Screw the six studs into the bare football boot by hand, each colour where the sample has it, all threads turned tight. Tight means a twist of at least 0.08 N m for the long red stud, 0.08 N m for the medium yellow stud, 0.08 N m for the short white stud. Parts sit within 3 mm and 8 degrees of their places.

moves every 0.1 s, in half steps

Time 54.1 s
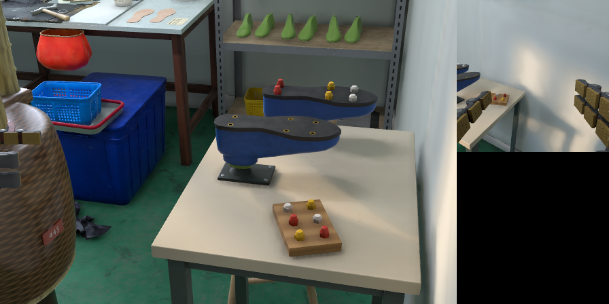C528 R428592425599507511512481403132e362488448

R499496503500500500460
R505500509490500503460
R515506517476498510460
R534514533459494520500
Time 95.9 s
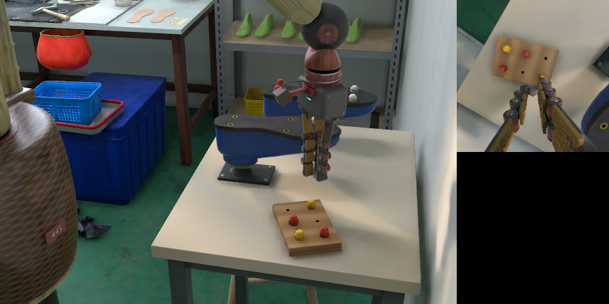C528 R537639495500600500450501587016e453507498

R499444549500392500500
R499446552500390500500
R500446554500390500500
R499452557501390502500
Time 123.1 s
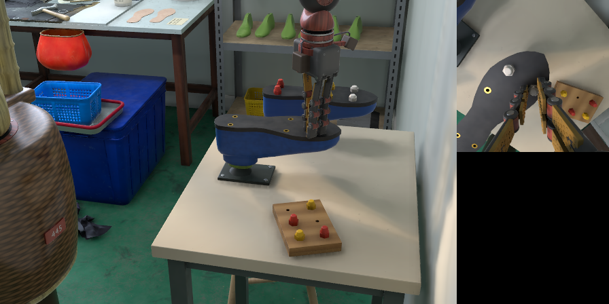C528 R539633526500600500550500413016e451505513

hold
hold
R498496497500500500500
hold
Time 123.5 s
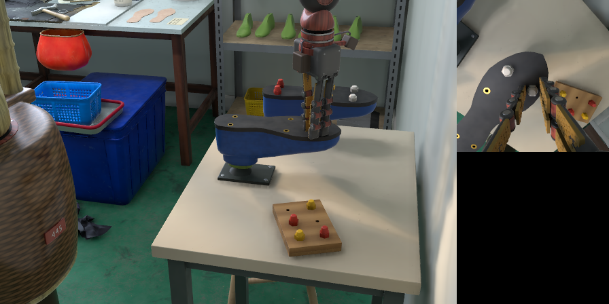C528 R539633526500600500549500413028e451505513

Re513500502
R496496500
R496492500
R497484499
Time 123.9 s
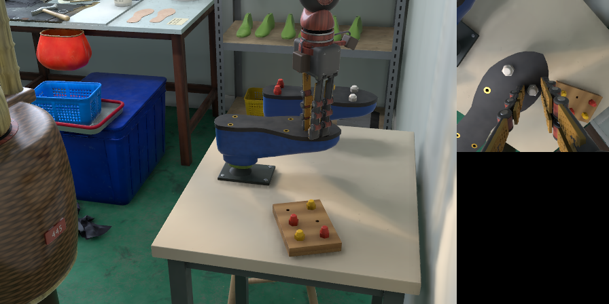C528 R539633526500600500549500413029e452504514

R497472499
R497462495500498500500
R494456483500484500500
R494458466500464500500
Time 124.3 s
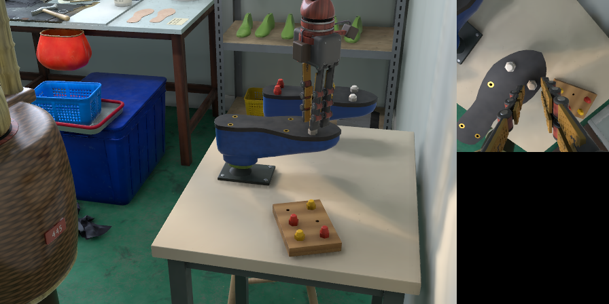C528 R538626525500600500553500415029e449501513

R492472444500442500500
R490490429500426500500
R489518427500418500500
R491538435500414500500
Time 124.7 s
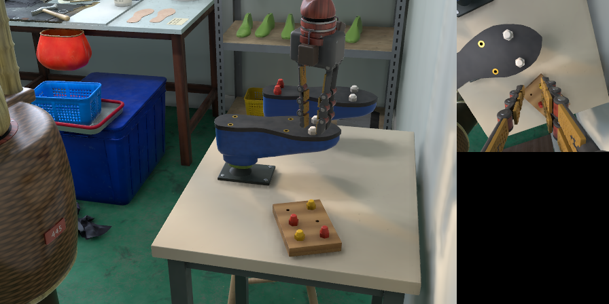C528 R537625512501600500587500451029e447499506

R492556449500412500500
R493564462500410500500
R492568472500408500500
R494562478499408498500
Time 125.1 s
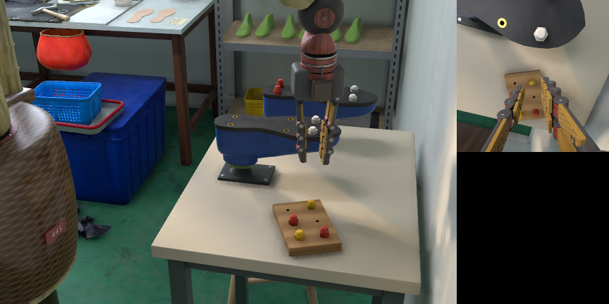C528 R536638503500600501599500514029e452505502

R496554481499408498500
R496544486499406498500
R496536489500404500500
R497528490500408500500
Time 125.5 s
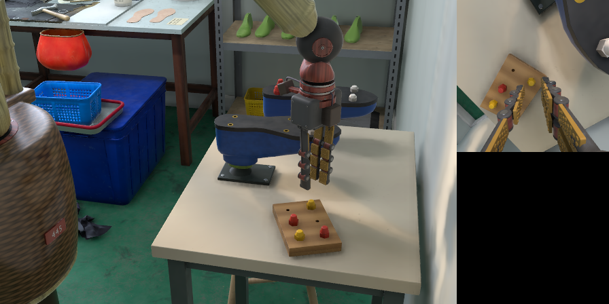C528 R536649500500600500568500574029e456511501

R498518492499424498500
R495510496499446498500
R496502498500470500500
hold
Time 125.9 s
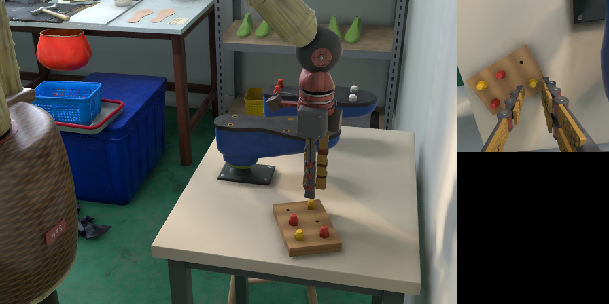C528 R536653499500600500532500595029e457513500

hold
hold
R496508500
R496522500
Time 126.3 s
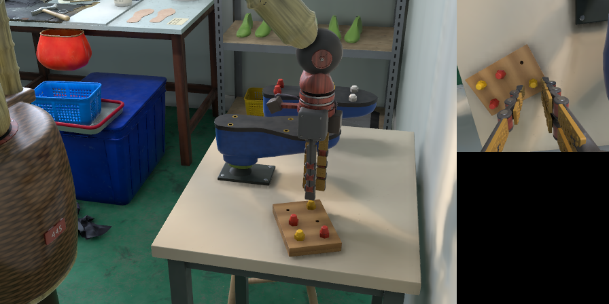C528 R536654499500600500531500595029e457513500

R496534500
R497534499
R497526499
R497514499
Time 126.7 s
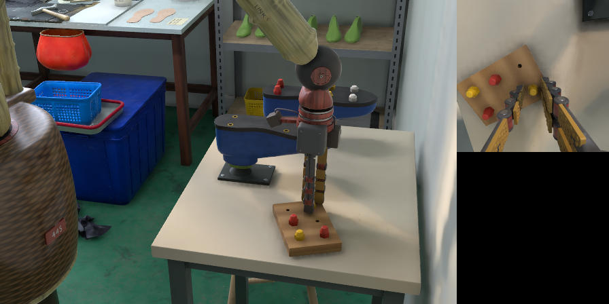C528 R536661499500600500531500595029e460518500

R497504499
hold
hold
R497498499500500500471
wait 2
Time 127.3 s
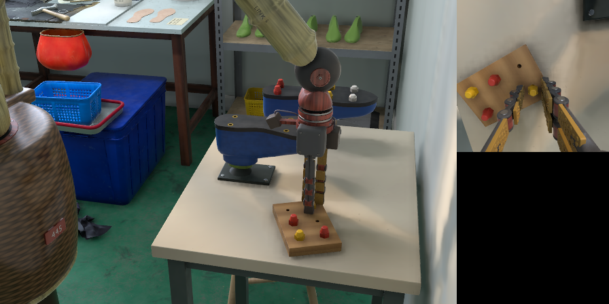C528 R536662499500600500531500595029e460518500

hold
hold
hold
hold
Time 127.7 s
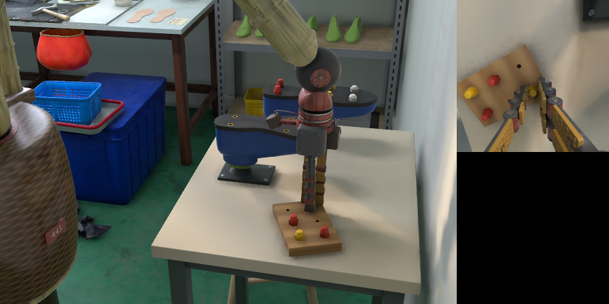C528 R536662499500600500531500595016e460518500

hold
R497492499
R497486499
R497476499
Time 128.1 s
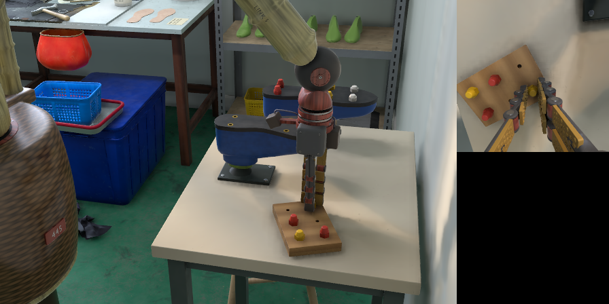C528 R536661499500600500531500595016e460518500

R497466499
R497454499500488500500
R497444502500468500500
R497432507500444500500
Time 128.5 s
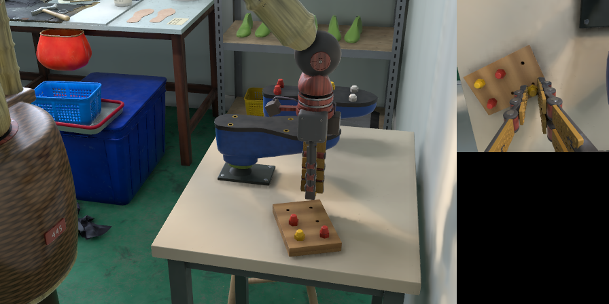C528 R536653499501600500521500598016e457512500

R496422512500420500500
R496418516500404500500
R495416522501398502500
R492420530499396503500
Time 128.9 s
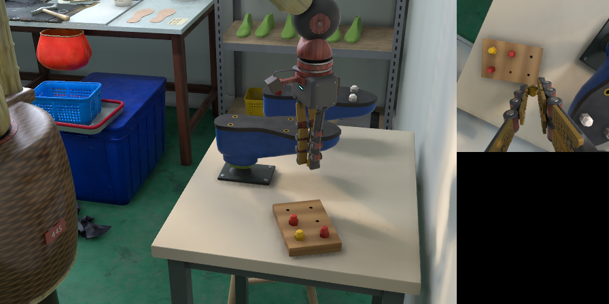C528 R535637503501600500458500591016e450503502

R492426542500396500500
R489440556500394500500
R486452567500390500500
R486466574500388500500
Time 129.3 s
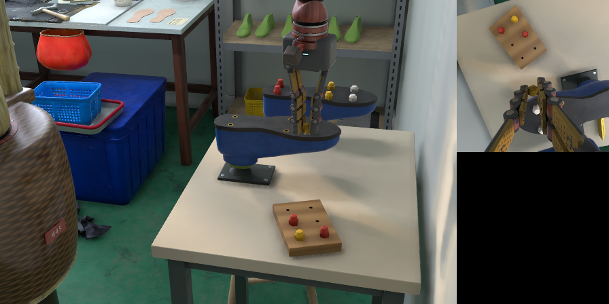C528 R533624514501600500406501535016e444497507

R486480578501388502500
R486490578501388502500
R486494574500388500500
R485496565502390499500
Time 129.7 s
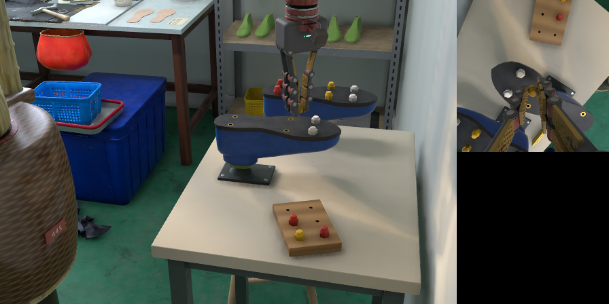C528 R531622531500600499411500455016e443496515

R487496557502392499500
R490496546503394501500
R492496537501394502500
R493496527500406500500
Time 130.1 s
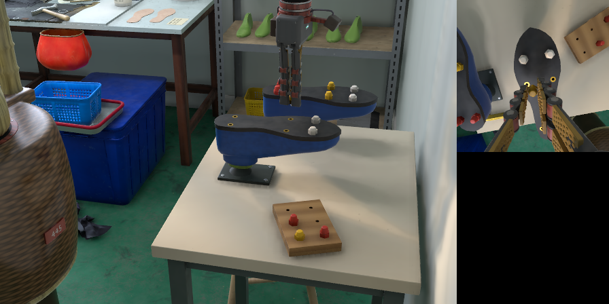C528 R529622541500600500468500405016e442496520

R494496520502428499500
R493496511502456499500
R495496503500480500500
hold
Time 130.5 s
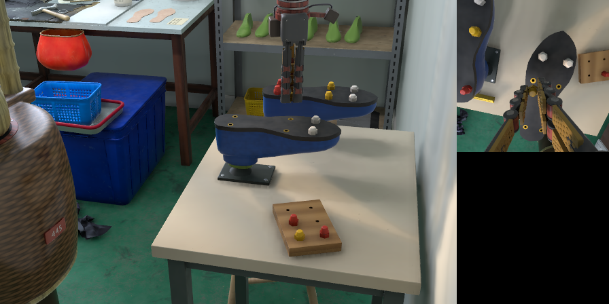C528 R528622544500600500505500400016e441496521

R499496498
hold
hold
R496508498
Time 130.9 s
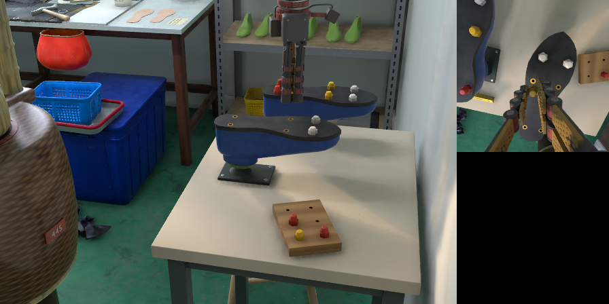C528 R529622544500600500505500400016e442496521

R499522498
R499534498
R501536497
R499530498
